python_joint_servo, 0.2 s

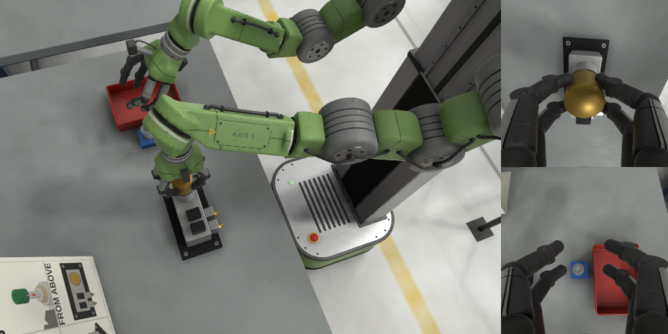R joints -3 -2 53 75 31 -103 123, 659 -176 187, 64 1 -77, 2 -100 0, 49, tips 18 -33 147, 18 33 147, -18 33 147, -18 -33 147. L joints -17 27 60 16 46 -128 66, 612 41 131, 0 0 -100, -100 -6 0, 24, tips 20 20 145, 18 -21 145, -18 -21 145, -18 20 145. Torso joints 742. Base. Camera 652 389 966, -21 -37 -91, -94 33 9
right.servo_j([-0.045, -0.042, 0.929, 1.309, 0.549, -1.805, 2.152])
right.gripper.move(0.049)
right.move_thumb(0.018, -0.033, 0.147)
right.move_index(0.018, 0.033, 0.147)
right.move_middle(-0.018, 0.033, 0.147)
right.move_ring(-0.018, -0.033, 0.147)
left.servo_j([-0.289, 0.469, 1.040, 0.281, 0.796, -2.239, 1.150])
left.gripper.move(0.024)
left.move_thumb(0.020, 0.020, 0.145)
left.move_index(0.018, -0.021, 0.145)
left.move_middle(-0.018, -0.021, 0.145)
left.move_ring(-0.018, 0.020, 0.145)
torso.move(0.742)
base.move(0.000, 0.000, 0.000)

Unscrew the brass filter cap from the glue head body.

right.servo_j([-0.045, -0.043, 0.930, 1.310, 0.549, -1.806, 2.152])
right.gripper.move(0.050)
left.servo_j([-0.290, 0.458, 1.065, 0.262, 0.785, -2.222, 1.629])
left.gripper.move(0.009)
left.move_thumb(0.018, -0.011, 0.128)
left.move_index(0.018, 0.024, 0.116)
left.move_middle(-0.018, 0.023, 0.117)
left.move_ring(-0.018, -0.024, 0.117)
